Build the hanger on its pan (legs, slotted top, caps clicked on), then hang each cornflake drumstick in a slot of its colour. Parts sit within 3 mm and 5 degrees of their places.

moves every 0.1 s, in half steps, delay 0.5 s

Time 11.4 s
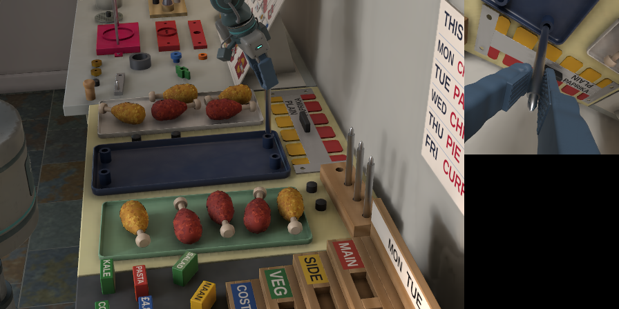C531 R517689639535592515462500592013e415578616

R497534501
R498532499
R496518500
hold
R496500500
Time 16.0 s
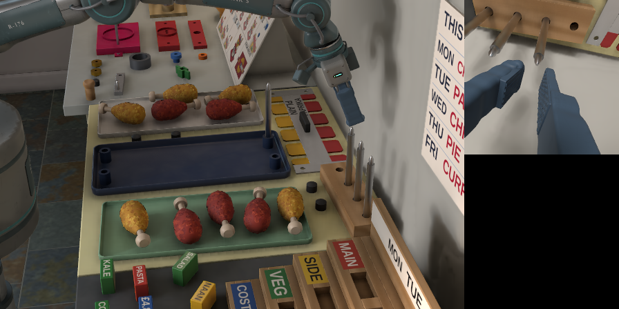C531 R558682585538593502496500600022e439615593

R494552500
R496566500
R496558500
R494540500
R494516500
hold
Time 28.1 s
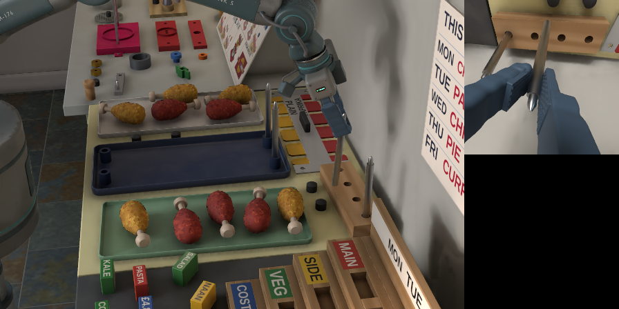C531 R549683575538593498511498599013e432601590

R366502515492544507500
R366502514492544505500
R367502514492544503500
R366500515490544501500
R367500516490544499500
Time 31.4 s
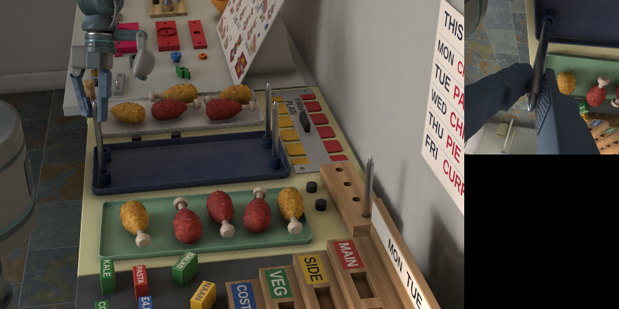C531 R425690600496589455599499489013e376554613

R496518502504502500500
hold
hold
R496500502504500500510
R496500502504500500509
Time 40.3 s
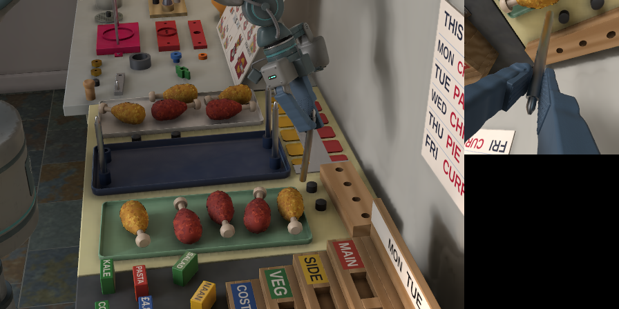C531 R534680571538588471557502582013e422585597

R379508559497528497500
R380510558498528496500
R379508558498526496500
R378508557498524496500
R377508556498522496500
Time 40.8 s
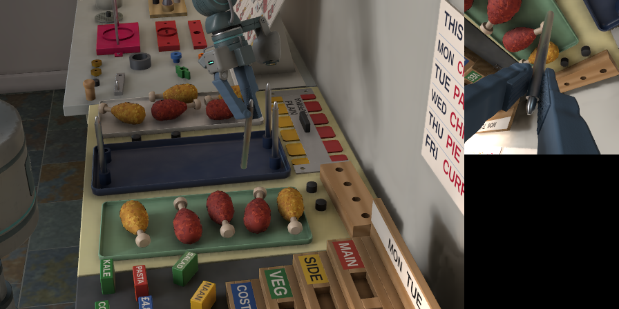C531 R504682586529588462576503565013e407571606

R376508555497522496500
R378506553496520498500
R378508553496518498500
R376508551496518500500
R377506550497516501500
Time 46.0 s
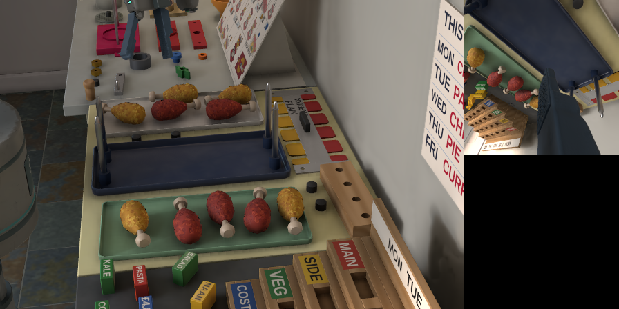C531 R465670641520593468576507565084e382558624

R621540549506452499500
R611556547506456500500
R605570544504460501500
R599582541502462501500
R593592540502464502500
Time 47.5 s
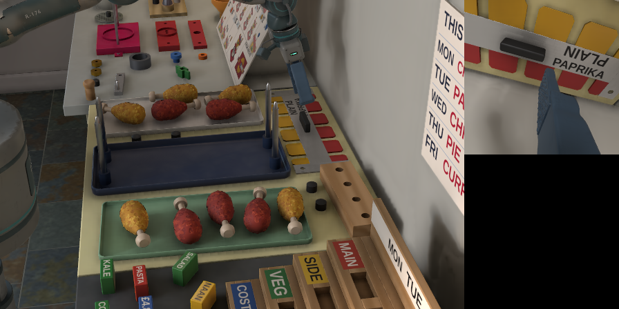C531 R539711671525597503487501599084e435622637

hold
hold
hold
hold
R494496499
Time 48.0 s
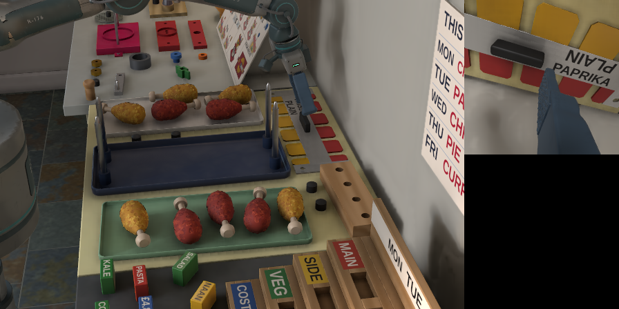C531 R540717671526597503486500599084e437627637

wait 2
R496498499
hold
R496502499
R498510500
R498526500
R498542500
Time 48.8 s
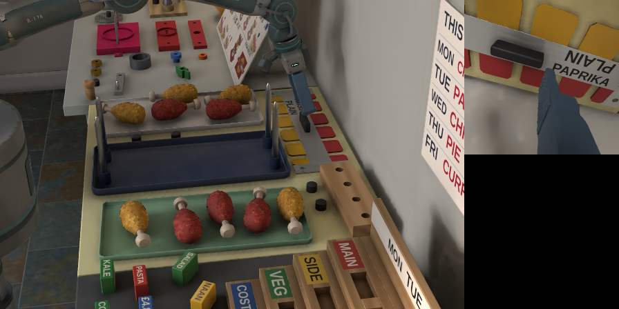C531 R540716671526596503486500599084e437627637

R496544497
R496534497
R497516495
R496506497
hold
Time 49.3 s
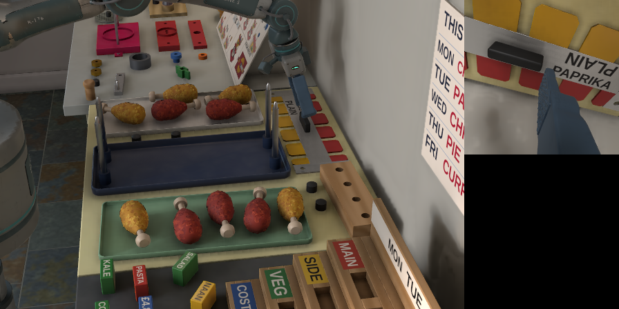C531 R540719671526597503486500599084e437629637

hold
R496496499500500500474
R496496497
hold
hold
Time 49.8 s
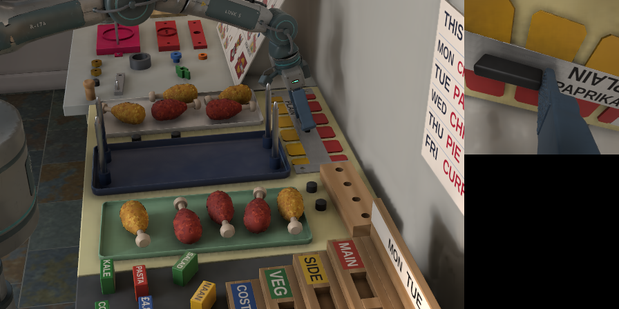C531 R540727671526597503486500599084e438634638

hold
hold
hold
hold
R496482497
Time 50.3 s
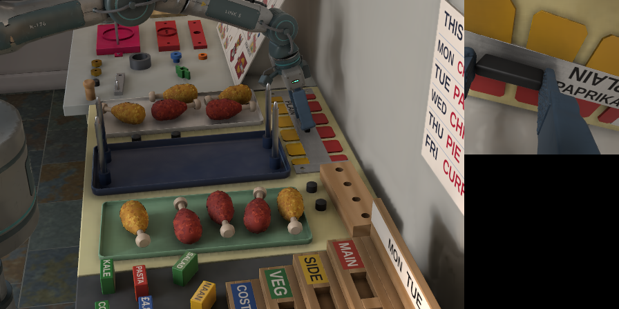C531 R540727671526597503486500599070e438634638

R496464497
R493426491498496500500
R485394480492492497500
R476366468489488494500
R470362462487484496500
R468364457484482497500
R468370453482482498500
R466370451482480497500
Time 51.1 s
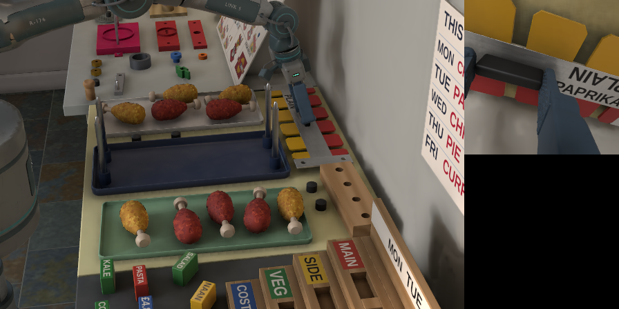C531 R540720670525597504484500599070e437629637

R464370450482478496500
R459374450484476498500
R452376450484476502500
R440384450488470505500
R428390449494466510500
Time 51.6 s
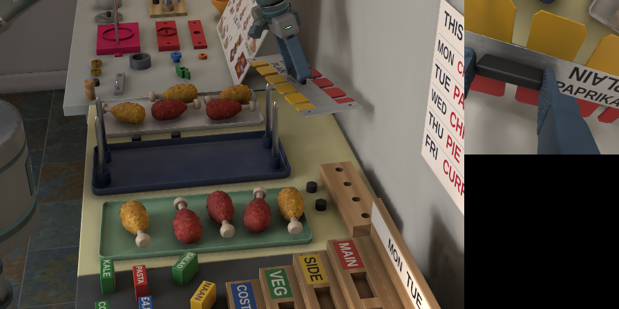C531 R532688660529596497470512595070e428601632

R411406449502458516500
R397422454509454522500
R381452459520448526500
R372474464529444528500
R370500465533442522500
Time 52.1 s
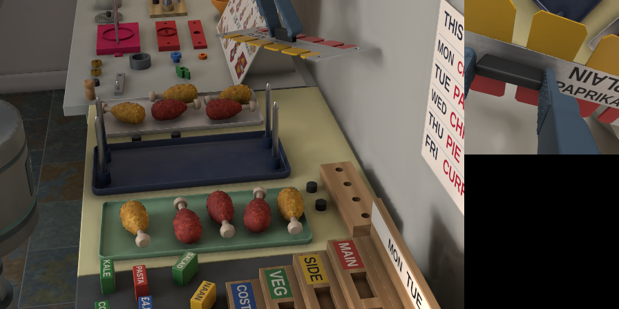C531 R520659647528596494447521582070e414580625

R373516463531444515500
R385540456522446504500
R400560450513448495500
R419582447500452485500
R437594449492458481500
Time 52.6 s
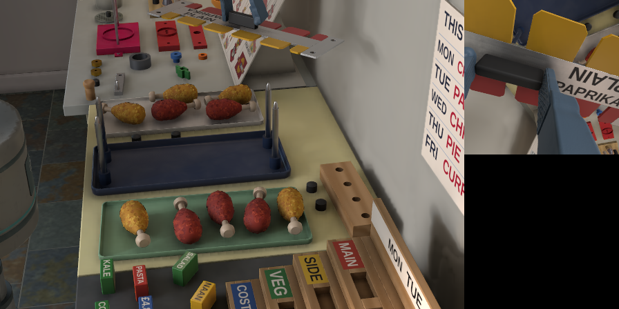C531 R492647637504598520413493549070e398564612

R454596456488466483500
R464588466490476486500
R479564479495486492500
R489538491498494496500
R496512497
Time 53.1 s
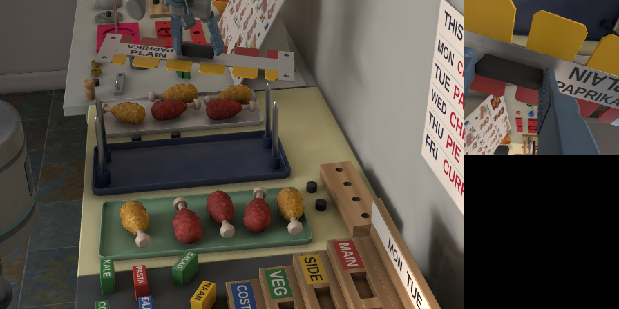C531 R467664625493595532400492501070e388558604

hold
hold
hold
hold
R498492500501500496500
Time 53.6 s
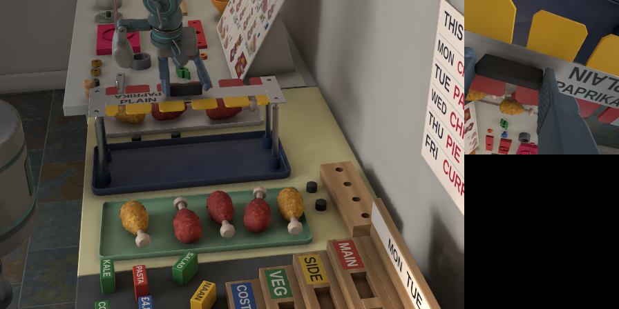C531 R462683618495596526401499485070e391560602

R498496502
R495500503499500494500
R495506505499500494500
R495510503
R496512501
R498512500
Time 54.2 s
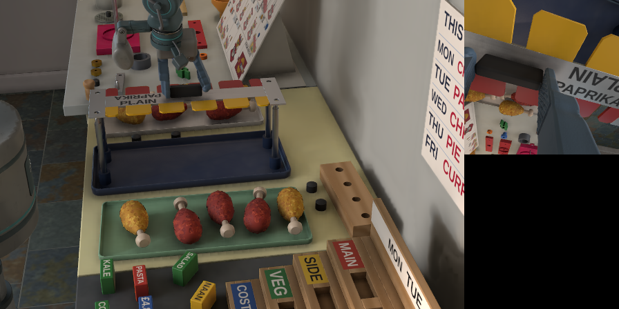C531 R462683618496597526401499485070e391560602

R498506500
R498498500
hold
hold
R498502502501500496510
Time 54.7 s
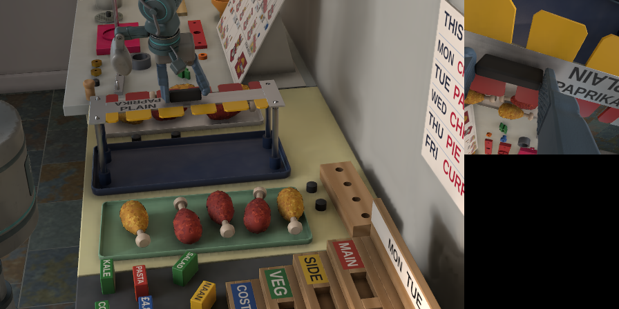C531 R461687619498597525401502485070e392560603

R498502502501500496509
hold
hold
hold
hold
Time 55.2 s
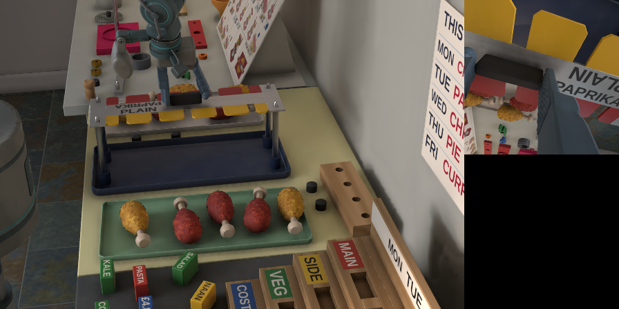C531 R461688619497597525401501486070e393561603

hold
hold
R500498502
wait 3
R494488501500500502500
R492476501499502504460
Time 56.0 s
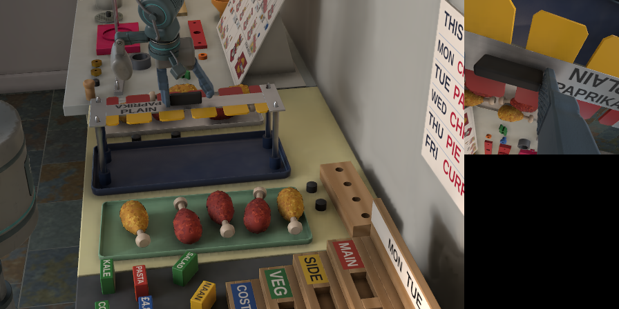C531 R461689619499597525401502486080e393561603

R494456499500502502460
R501444496500506502460
R524452485499518508464
R552472472498536514500
R580500458494552522500
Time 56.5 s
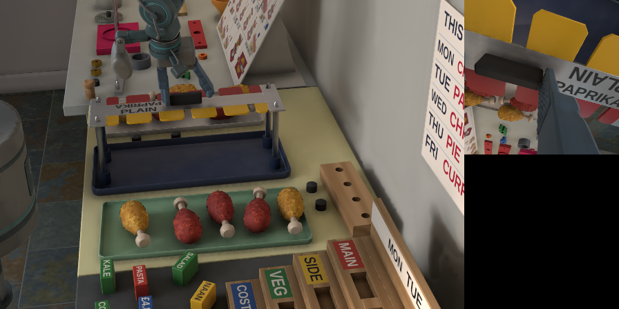C531 R461688619498597525401501486080e393561603

R598518448492564524500
R606532443490564521500
R606538447489558515500
R607544450488546507500
R609548454489536501500
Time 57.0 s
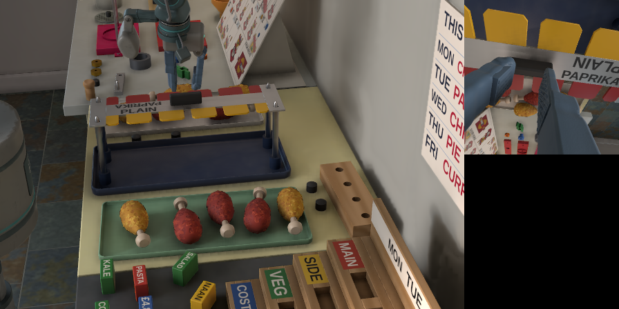C531 R470678614494597524401492509032e396562601

R609554455488530496500
R608556455486526490500
R605558453486530488500
R603560448488536489500
R601562445489544488500
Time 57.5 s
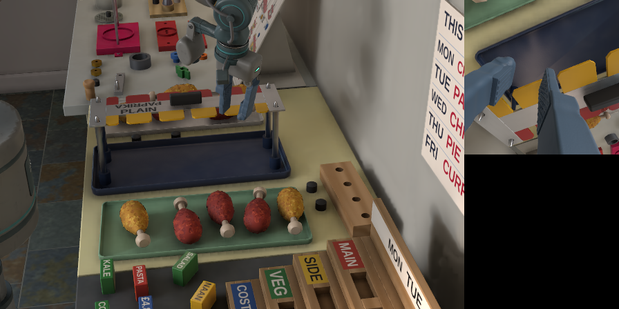C531 R496687601491598520416482551032e415578597

R597564446490546488500
R586562451493544487500
R570558458496538488500
R545546470498526492500
R522534486498512495500
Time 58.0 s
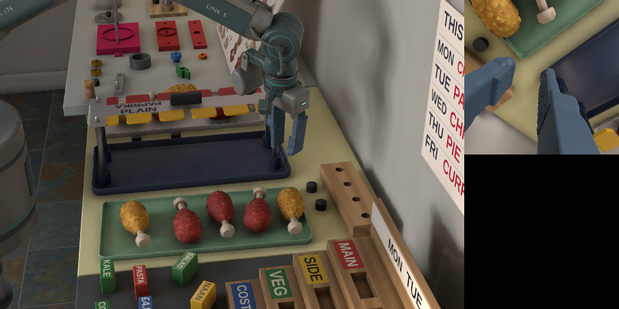C531 R523702588500599511434492575032e433601592

R508516497498504495500
hold
hold
hold
hold
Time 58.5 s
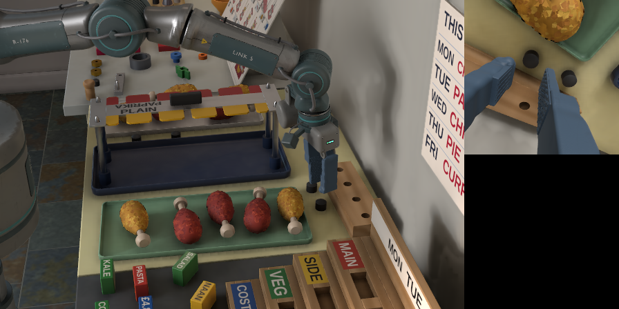C531 R541717578509599505461499592032e442630588

hold
R495496502
R494494504
hold
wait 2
R494506500
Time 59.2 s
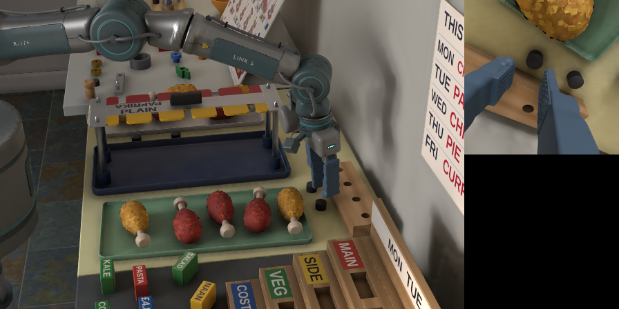C531 R542719577511599504461500592032e443632588

R494516500
R494534500
R496546498
R496542498
R496526498
R496508500
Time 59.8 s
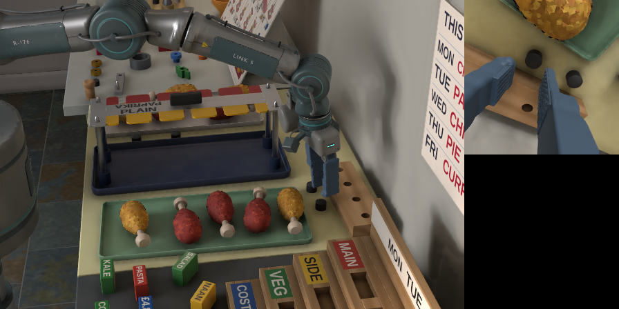C531 R542719578511599504461501592032e443631588

hold
hold
R496496500500500500468
hold
hold
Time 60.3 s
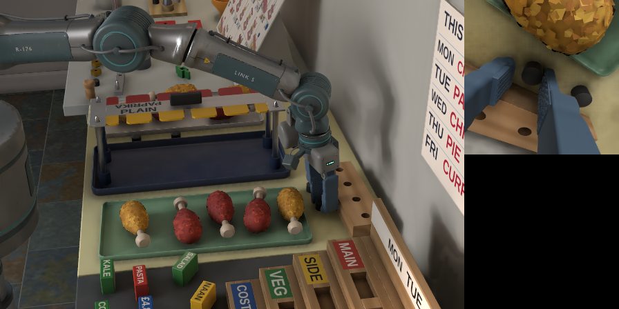C531 R542729577511599504461500592032e444638588

hold
hold
hold
R496482500
R495460502500502500500
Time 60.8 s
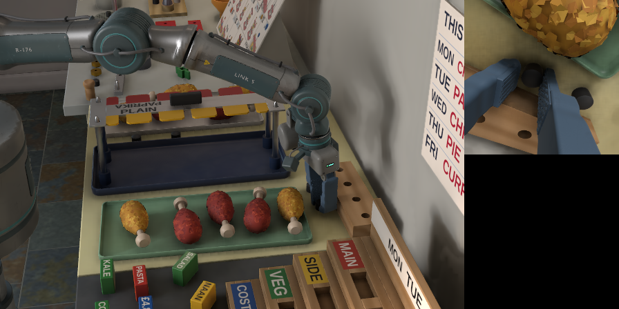C531 R542729577511599504461500592023e444639588

R486426512501512503500
R474402526502526505500
R461386545505544508500
R453384561505558512500
R456390576504564511500
R460398590501564510500
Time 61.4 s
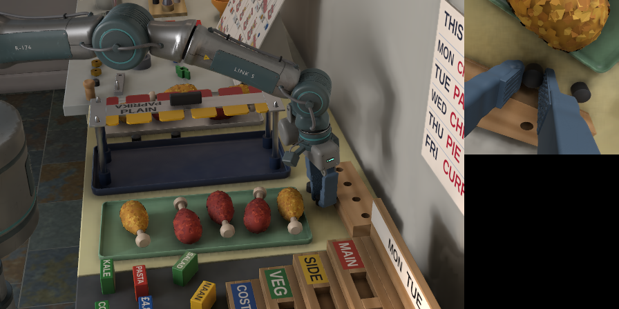C531 R542725577511599504463500593022e443636588

R461410600496554506500
R457420602494538501500
R454440596492520493500
R452458582493508490500
R465488555495500491500
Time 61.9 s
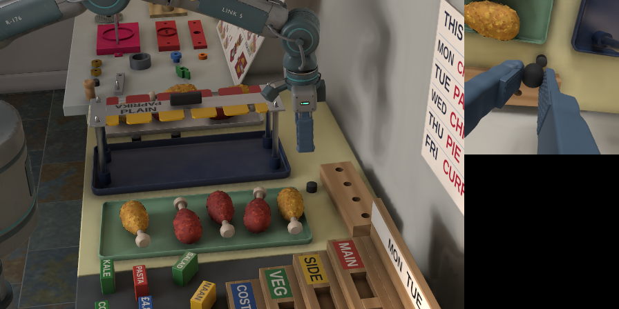C531 R533697591506600504507496600022e437611594

R480508529498498494500
R492514509
hold
R496496501
hold
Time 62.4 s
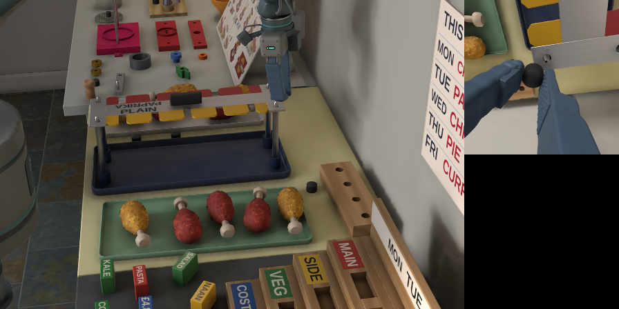C531 R523682614510599497530500595022e426591608

R496498501
R498504501
R498512501
R499520503
R499526503
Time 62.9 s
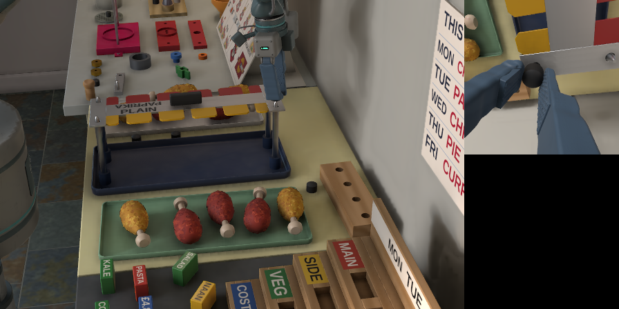C531 R521684617512599497529500596022e424588610

R497534503
R497540503
R494552502
R496560501
R496560501
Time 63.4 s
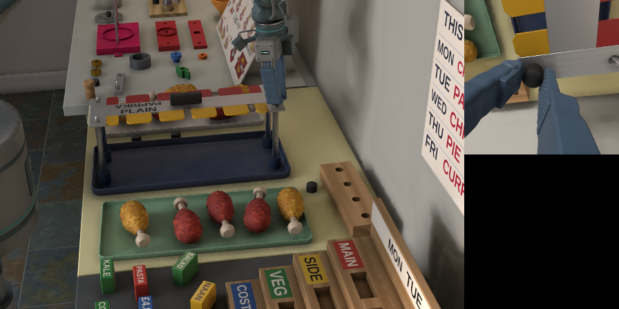C531 R522688617511599496529500596022e425589611

hold
hold
hold
R494550500
R494540500
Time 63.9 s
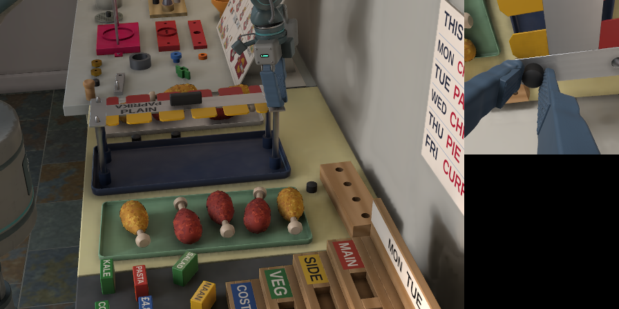C531 R522689617513599495529501596022e427591611

R494522500
R492504500
R492492500
R491484499
hold
R494484500
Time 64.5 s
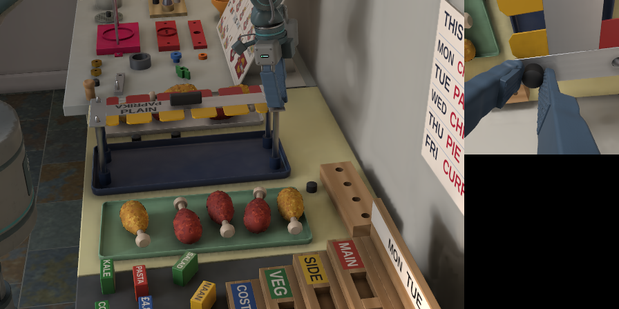C531 R522689617513599495529501596022e426591611

hold
hold
R498498501
R498502501
hold
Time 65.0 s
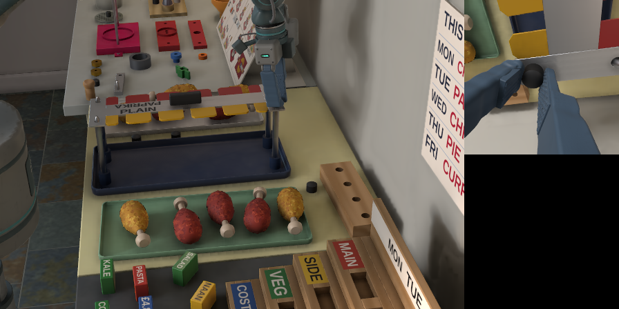C531 R522688617512599497529500596022e425589611

R496496501500500500510
R496494501500500500508
hold
hold
hold
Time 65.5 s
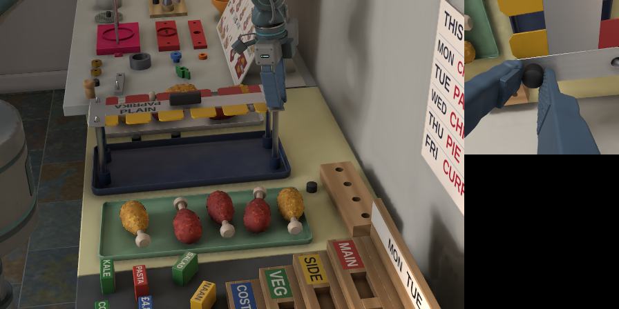C531 R522689617512599497529500596022e425590611

hold
hold
hold
hold
R497482503
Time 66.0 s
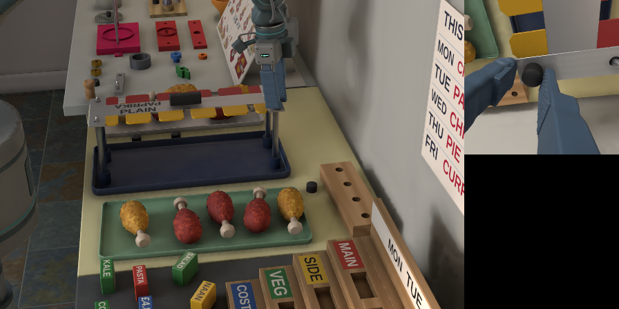C531 R522689617512599497529500596030e425590611

R499468503
R504452501500502500500
R510456493503504503500
R529482480508504504500
R545522464511502507500
R554558448515492508500
R554580433515484508500
R544596427504490499500
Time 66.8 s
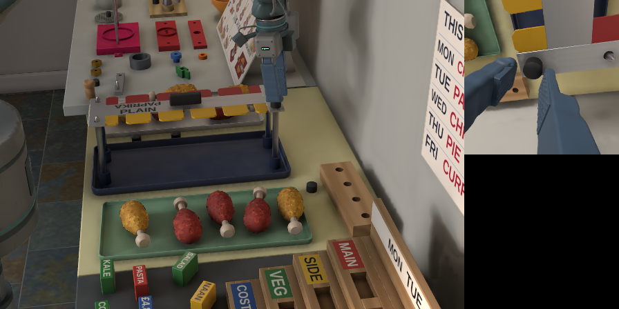C531 R522684617511599497530500595030e425589611

R535604432490500493500
R524602450482506488500
R517596462485508490500
R509574479490506493500
R503548491494504495500
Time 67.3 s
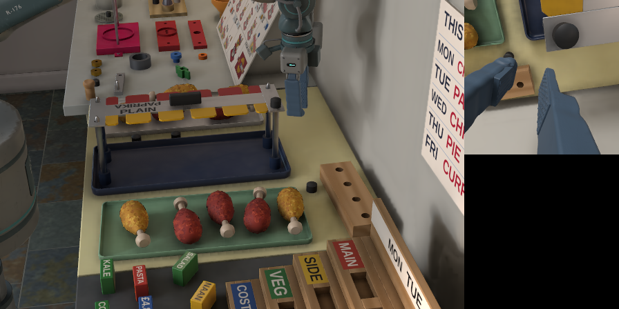C531 R534690606505600507527492596030e436608602

R498520499
R496504501
hold
hold
R496506501
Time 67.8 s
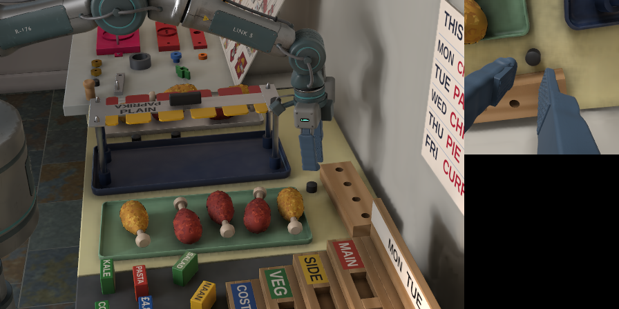C531 R540716594510599497529499596030e442624599

R496516501
R496532501
R496542501
R496540499
R496526499
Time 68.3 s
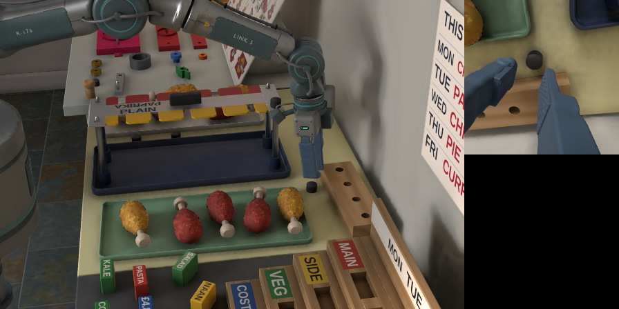C531 R541719594512599496530500595030e442625599

hold
hold
hold
R496498501500500500470
R496498499
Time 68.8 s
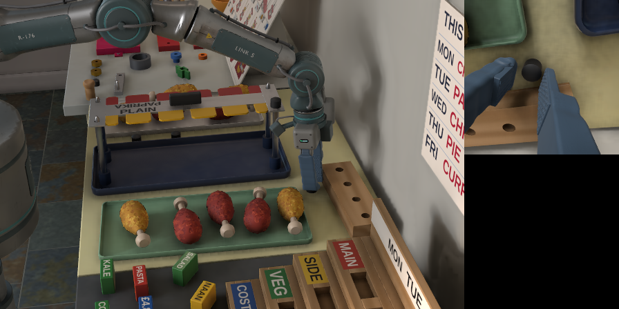C531 R541727594511599496530500595030e444630599

hold
hold
hold
hold
R496482501
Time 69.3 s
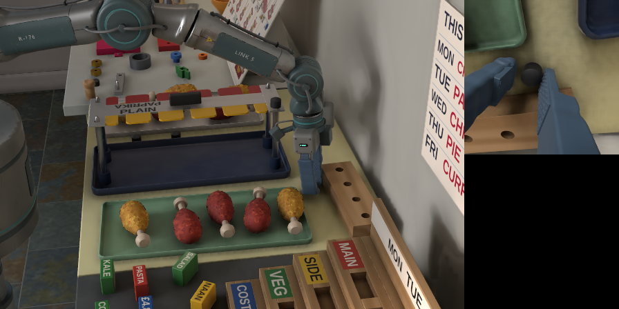C531 R541729593511599496530500595030e444631599

R496462501
R492430509498502501500
R486408517499504503500
R481388533497506505500
R475384546497508509500
R469384559495510510500
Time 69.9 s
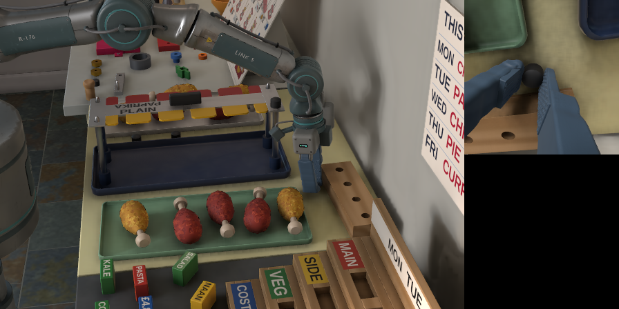C531 R541728593511599496530500595022e444631599

R466388567494512508500
R464400580495508504500
R464416592
R460442607498496496500
R453466612501492491500
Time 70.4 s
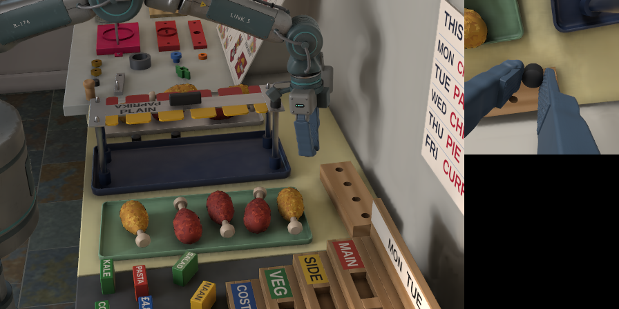C531 R537703600508600494534503594022e439614605

R444488607504488490500
R440500589508488493500
R453510559508490497500
R472512535506494500500
R488510514
